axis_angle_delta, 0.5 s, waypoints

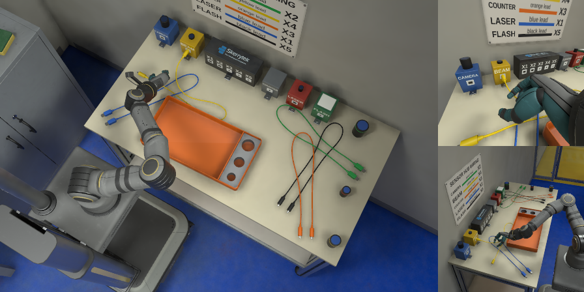R 551 58 80, 47 53 -71, 76 -66 0, 15, tips 13 20 104, 13 59 105, 5 36 62. Base. Camera -44 -604 1619, 28 20 -94, 50 -87 -3

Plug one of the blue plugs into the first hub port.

position: -6.6 1.9 -0.3; rotation: -0.02 0.01 1.00 36.5; gripper: 1.5; thumb: 0.0 0.0 0.0; index: 0.0 0.0 0.0; middle: 0.0 0.0 0.0
base: 0.0 0.0 0.0
